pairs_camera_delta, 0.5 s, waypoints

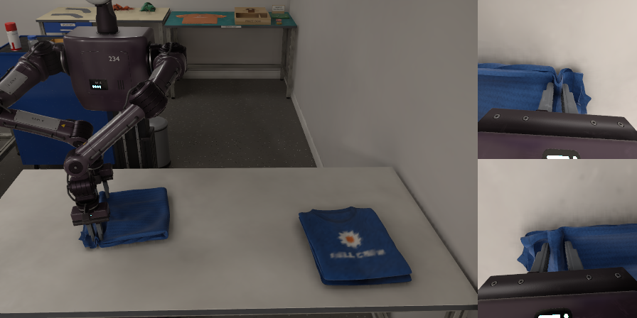R -510 136 1580, 6 86 51, 97 -17 18, 27. L -470 259 1407, 5 86 51, -98 13 -12, 13. Base. Camera 1753, 1 -87 -50

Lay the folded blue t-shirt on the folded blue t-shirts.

R: position x=-7 y=-9 z=-8 rotation rx=+0.2 ry=+0.4 rz=-0.7 grip=+31 | L: position x=+1 y=+2 z=+1 grip=-6
